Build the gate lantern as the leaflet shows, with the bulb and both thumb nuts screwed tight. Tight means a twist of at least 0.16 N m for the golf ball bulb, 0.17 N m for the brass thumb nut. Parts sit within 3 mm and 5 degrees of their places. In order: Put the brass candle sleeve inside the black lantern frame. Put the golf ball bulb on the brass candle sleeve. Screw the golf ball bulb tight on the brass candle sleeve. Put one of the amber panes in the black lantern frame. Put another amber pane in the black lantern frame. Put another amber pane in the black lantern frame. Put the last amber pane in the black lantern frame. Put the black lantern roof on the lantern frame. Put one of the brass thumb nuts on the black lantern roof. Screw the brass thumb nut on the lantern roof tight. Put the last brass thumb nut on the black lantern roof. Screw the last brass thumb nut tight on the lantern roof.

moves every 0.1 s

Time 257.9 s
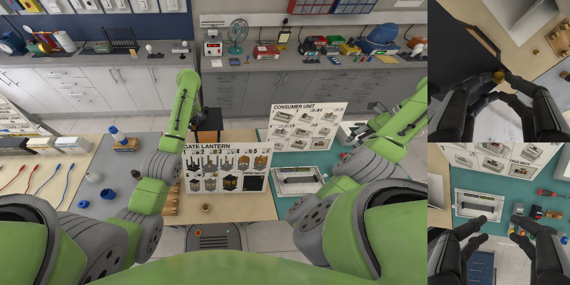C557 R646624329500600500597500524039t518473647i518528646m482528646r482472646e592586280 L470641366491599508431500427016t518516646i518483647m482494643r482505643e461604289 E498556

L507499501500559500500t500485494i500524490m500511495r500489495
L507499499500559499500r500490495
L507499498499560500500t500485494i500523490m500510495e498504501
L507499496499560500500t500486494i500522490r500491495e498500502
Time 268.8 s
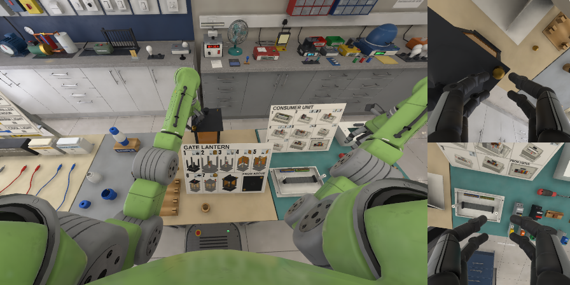C557 R646626330500600500597500524039t518473647i518528646m482528646r482472646e591588281 L470640367492599508431500428032t519524646i518476647m482476647r482525647e460596288 E498556

L495500492500441500500e502495505
L496499491500441500500e502496506
L498499490500441500500e501498507
L499500491500441500500e501498507
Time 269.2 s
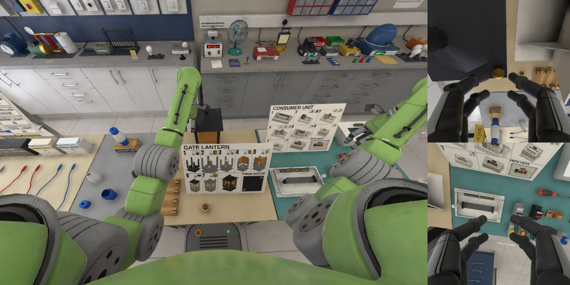C557 R646626330500600500597500524039t518473647i518528646m482528646r482472646e591588281 L469640363489599499508500400032t519524646i518476647m482476647r482525647e460594290 E498556

L501499492500441500500e500497506
L503502492500441500500e499496504
L504504493500441500500e499499504
L505507494500441500500e498499502
